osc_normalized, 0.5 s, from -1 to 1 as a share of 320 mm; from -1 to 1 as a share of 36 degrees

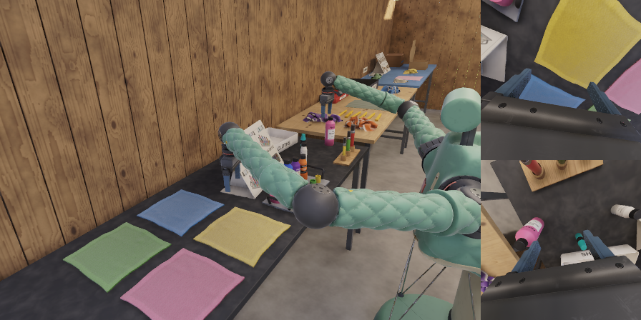R 594 -715 241, 0 1 -100, 32 95 1, 85. L 888 175 184, 0 0 -100, 0 100 0, 110. Base. Camera 464 1257 774, 31 -87 -39, -95 -32 -5

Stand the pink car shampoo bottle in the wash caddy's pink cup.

[-0.063, -0.308, -0.073, 0.000, 0.000, 0.000, -0.54, 0.000, 0.000, 0.000, 0.000, 0.000, 0.000, -1.00, 0.000, 0.000, 0.000]
